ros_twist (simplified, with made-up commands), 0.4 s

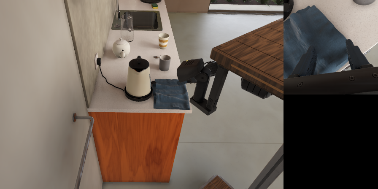R 782 -99 951, 69 32 -65, 42 -91 0, 63. Camera 66 785 1787, 59 -46 -66, -60 -80 2

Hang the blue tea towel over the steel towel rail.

twist: {linear: {x: 0.000, y: 0.002, z: -0.022}, angular: {x: 0.00, y: 0.00, z: 0.00}}
gripper: {position: 0.063}
